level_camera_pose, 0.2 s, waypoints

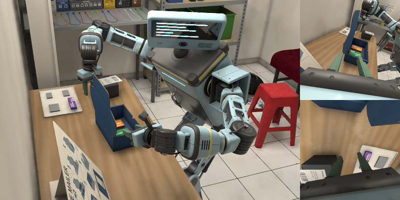R -259 818 1456, -2 100 2, -70 0 -71, 45. L -42 745 1040, -56 35 75, 80 0 60, 44. Base. Camera 917, 2 51 86, 100 -3 0
R435704614498600502430500429045 L490686510444535575580500560044 B500500500

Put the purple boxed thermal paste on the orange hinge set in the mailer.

R420707615498600503413500451045
